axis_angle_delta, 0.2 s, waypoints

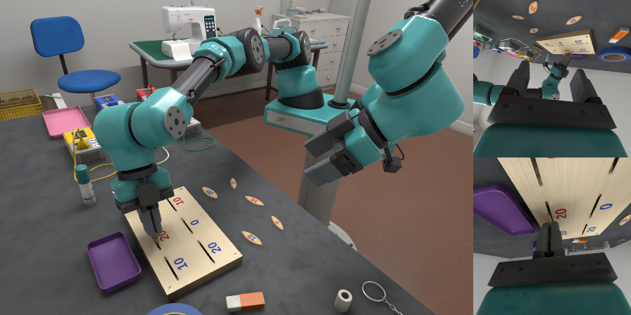R 884 -105 54, 15 34 -93, -91 41 1, 3. L 693 124 185, 19 -68 -71, 92 38 -12, 72. Camera 1169 236 474, -74 -43 -53, -52 85 4

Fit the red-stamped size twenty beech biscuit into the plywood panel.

right position: 0.0 0.0 -0.2; rotation: 0.14 0.66 -0.74 1.0; gripper: 0.0
left position: 0.0 0.0 0.0; rotation: -0.17 0.46 0.87 0.6
